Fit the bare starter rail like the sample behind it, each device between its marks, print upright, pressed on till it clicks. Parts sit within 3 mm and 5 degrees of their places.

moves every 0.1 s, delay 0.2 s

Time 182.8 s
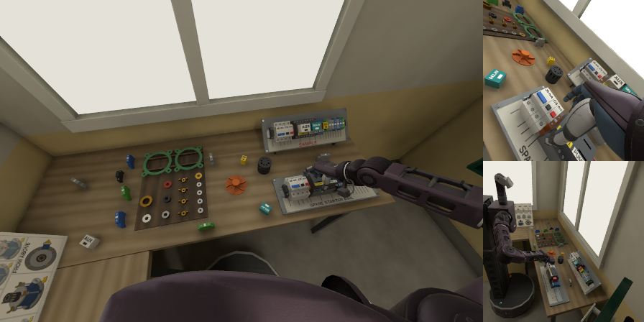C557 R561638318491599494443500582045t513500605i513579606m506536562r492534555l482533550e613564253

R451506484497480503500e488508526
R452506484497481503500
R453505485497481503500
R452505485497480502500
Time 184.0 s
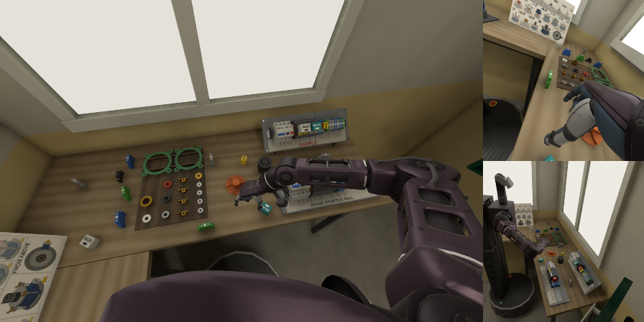C557 R503645298496596473401500514045t513500605i513579606m506536562r492534555l482533550e588578287

R445506482497484500500
R448506482497486500500
R455505484498488500500e451509511
R463505487499491500500
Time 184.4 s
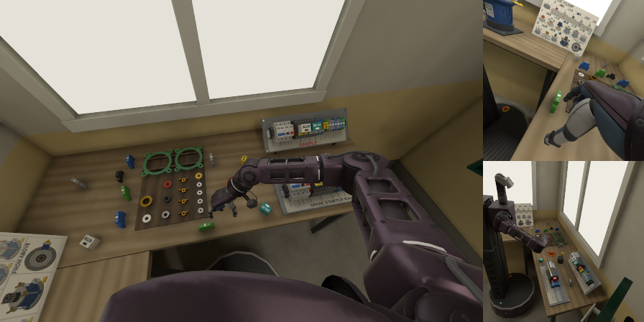C557 R482647291503595468400500490045t513500605i513579606m506536562r492534555l482533550e567585296

R476507492499494500500
R488509496
R496507499500499500500
R498504499
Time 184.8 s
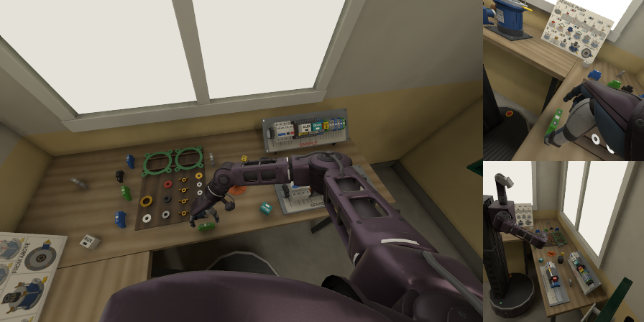C557 R469650287507594466402500478045t513500605i513579606m506536562r492534555l482533550e551588299

R499501499
hold
hold
hold
hold
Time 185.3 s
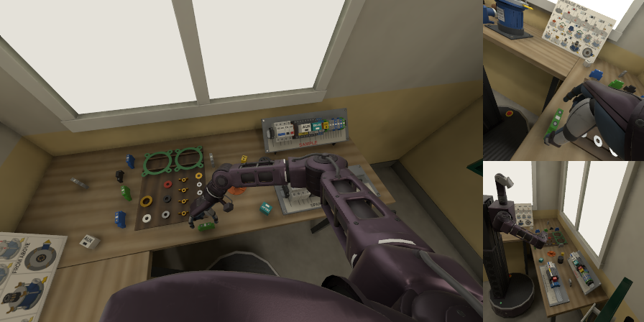C557 R468651287507594467402500478045t513500605i513579606m506536562r492534555l482533550e549590299

R500500500
R500501500
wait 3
R499506500
R500512500
R500514499
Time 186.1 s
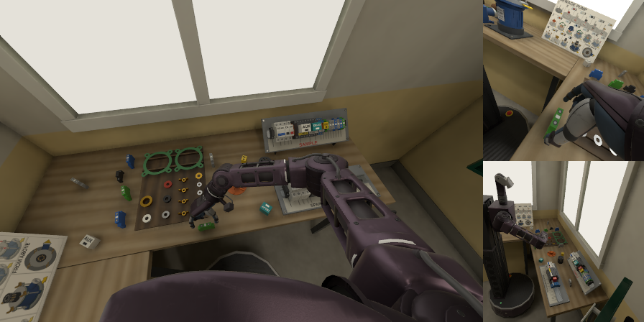C557 R469651287507594467402500478045t513500605i513579606m506536562r492534555l482533550e549590299

R499510499
R499506499
hold
hold
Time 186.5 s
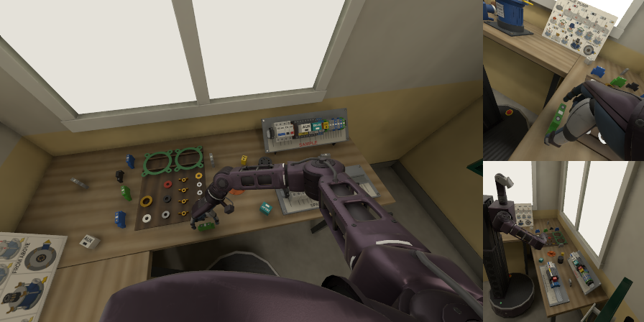C557 R469656287507594466402500478045t513500605i513579606m506536562r492534555l482533550e548593297

hold
Rt500510500i500490500
Rt500511500
Rt500510500i500490500
Rt500508500i500490500
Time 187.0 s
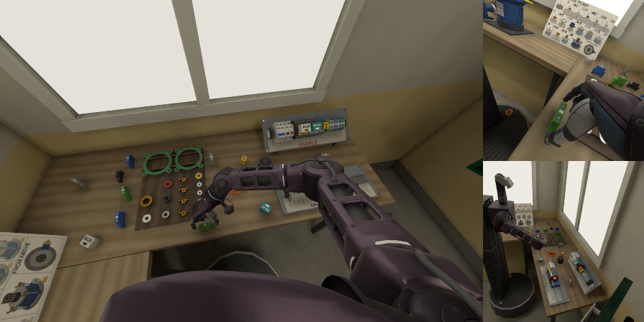C557 R469657287507594467402500478041t513502605i513576606m506536562r492534555l482533550e548593297

Rt500508500i500488500
Rt500508500i500494500
Rt500501499i500494498
Rt500507498i501489497m500500498r500500498l500500498
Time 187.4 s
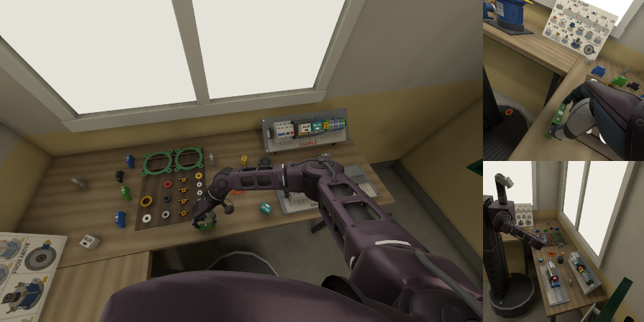C557 R469656287507594467402500478026t513512605i513564606m506536562r492534555l482533550e548593297

Rt501513497i502483496m500500497l501500498
Rt501515498r500500497
R499494500m500500497l501500498
R499483500r500500498
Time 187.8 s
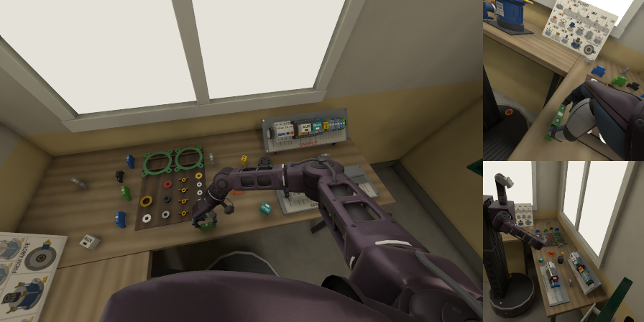C557 R469657287507594467402500478027t513510604i512563605m506536560r492534554l482533549e548593297

R502470501m500500497r500500498l500500498
R508460502500502500500e516474512
R519457505500505500500m500500497r499500498l500500498
R532460509500508500500
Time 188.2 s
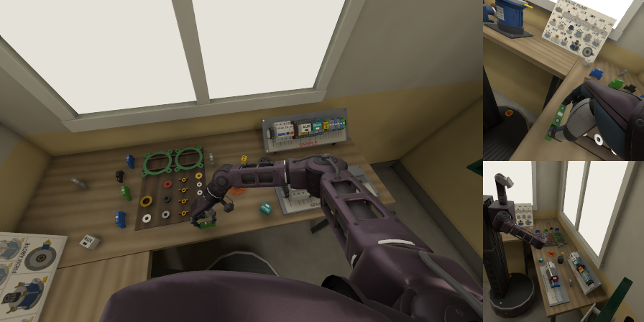C557 R469650287507594467402500478027t513510605i513562605m506536557r492534551l483533546e550590299

R543470513499512500500m500500498r500500498l500501498
R550480516499514500500
R554489517499515500500
R555494517500516500500m500501499r500501499l500501499e553486474
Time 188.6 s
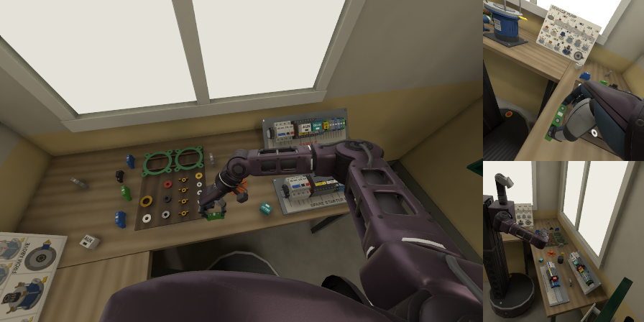C557 R480635291504594466401500489027t513510605i513562605m506537554r492534549l482533544e565579300

R554496517500517500500
R554497518500518499500
R554497518500519499500
R554497517500519499500r499501499
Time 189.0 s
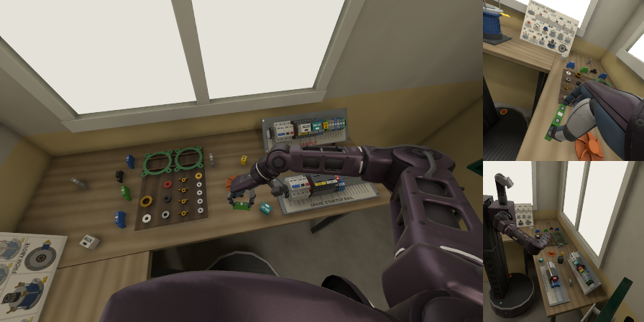C557 R502632298495594466401499511027t513510605i513562605m506537553r492535548l482534543e587574290

R555497517500520500500
R554497517500520500500e529487463
R554496516500520500500e524487465
R552496516500520499500e520488467
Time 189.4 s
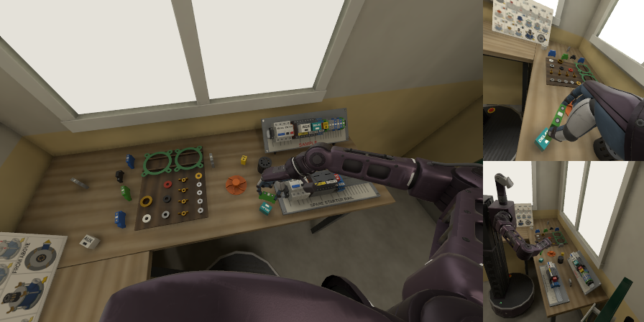C557 R523631305487594469407499537027t513510605i513562605m506537553r491536547l482535543e602570275

R552497516500520499500e516490470
R552497517500520500500e513490473
R553496517500520500500
R555496517500520500500
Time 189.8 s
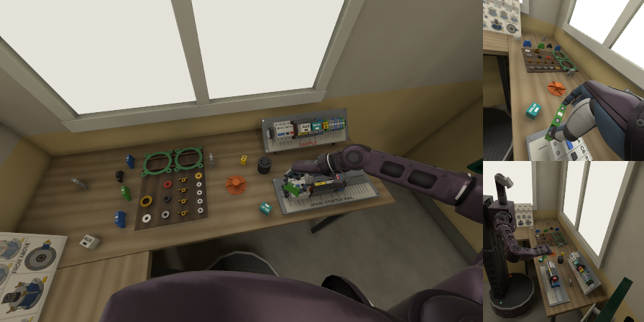C557 R545629312479594473421500561027t513510605i513562605m506537553r491536547l482535543e610565262

R554496517500519499500
R554497517500519499500
R554497517500519499500
R554497517500518500500
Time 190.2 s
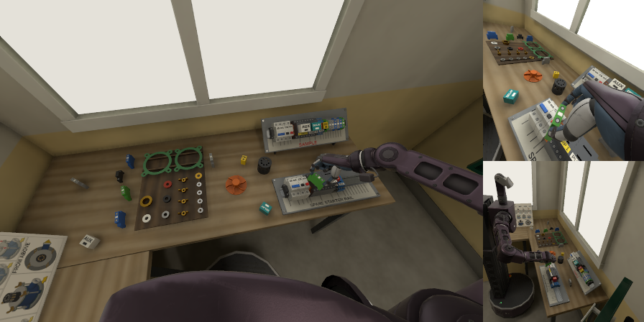C557 R566628319472594480441500580027t513510605i513562605m506537553r491536547l482535543e614562253

R554499517500517500500
R553504517500515500500
R549515516500514499500
R541528513500513499500
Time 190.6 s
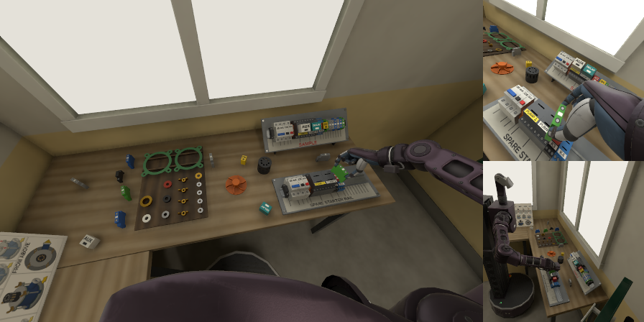C557 R588627326468594487462500593027t513510605i513562605m506537553r491536547l482535543e615562250

R529538509500511499500e491519516
R515542505e489522517
R505536502500502499500e489520513
R500526500e492516509
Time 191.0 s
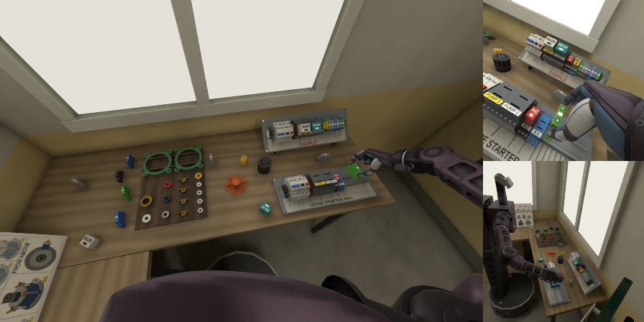C557 R605637332466594493480500598027t513510605i513562605m506537553r491536547l482535543e612567255

R499515500
R499508499
R498504500
hold
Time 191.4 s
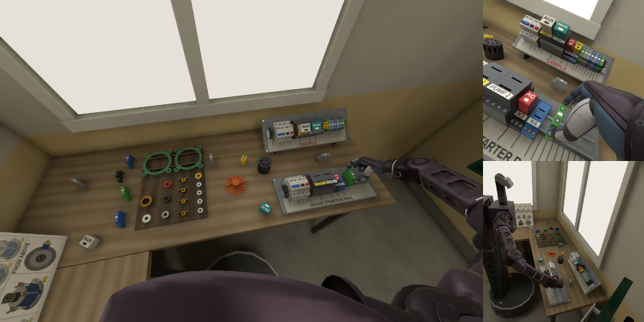C557 R607648332466594493481500598027t513510605i513562605m506537553r491536547l482535543e609574259

hold
hold
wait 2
R499499499
hold
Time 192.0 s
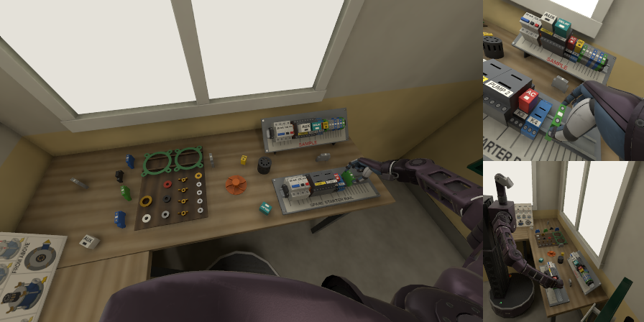C557 R607649332466594493481500598027t513510605i513562605m506537553r491536547l482535543e608574260

hold
R495500499
R492502499500501501500
R490503499
R491503499501500501500
R494504500
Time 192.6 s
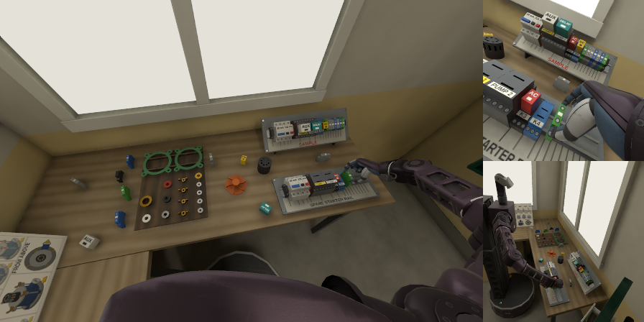C557 R605650332466594494482500598027t513510605i513562605m506537553r491536547l482535543e609574259

R497505500500500501500
R498506500
R499505499
R499503499
